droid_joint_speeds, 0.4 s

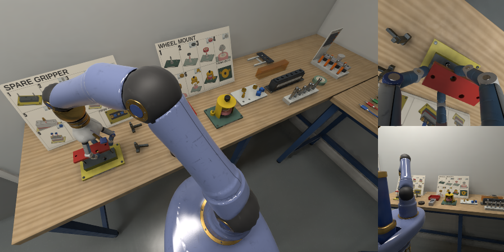R joints -38 34 15 84 -7 65 -48, 394 387 105, -4 0 -100, -21 98 1, 53, tips 0 -33 146, 30 18 146, -30 18 146. Torso joints 531. Base. Head -14 54. Camera 11 134 666, 57 -14 -81, -24 -97 0

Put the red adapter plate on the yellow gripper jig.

[0.00, 0.04, -0.01, 0.01, -0.01, -0.06, 0.00, 0.73, 0.000, 0.000, 0.000, 0.000, 0.000, 0.000, 0.000, 0.000, 0.000, 0.000, 0.000, 0.000, 0.000, 0.00, 0.00]
